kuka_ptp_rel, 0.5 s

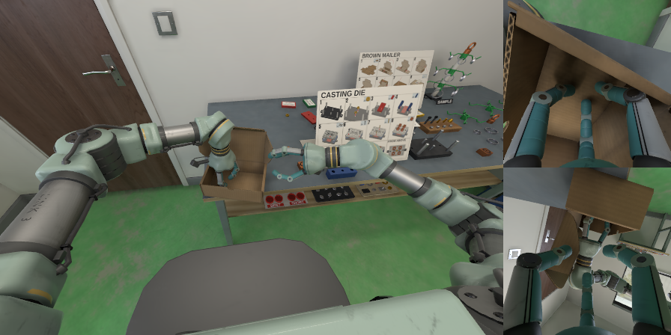R joints 36 59 -42 116 -86 43 51, 488 -145 146, 36 86 -35, -87 45 20, 54, tips 0 -35 147, 31 18 147, -30 17 146. L joints 84 13 -98 80 -127 97 81, 544 32 21, 4 4 -100, 74 67 5, 31, tips 0 22 147, 17 -21 149, -18 -12 147. Torso joints 328. Base. Head -8 48. Camera 104 -13 561, 66 -9 -75, -14 -99 0

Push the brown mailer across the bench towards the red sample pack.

R: PTP_REL {A1 -0.09, A2 0.08, A3 0.03, A4 0.14, A5 -0.01, A6 -0.10, A7 0.05}
R: GRIP(53.6)
L: PTP_REL {A1 -0.73, A2 2.02, A3 1.76, A4 3.44, A5 -1.78, A6 -2.33, A7 3.55}
L: GRIP(33.4)
L: SET_index({index_x -0.4, index_y 7.7, index_z -1.3})
L: SET_middle({middle_x -1.2, middle_y 1.1, middle_z -1.1})
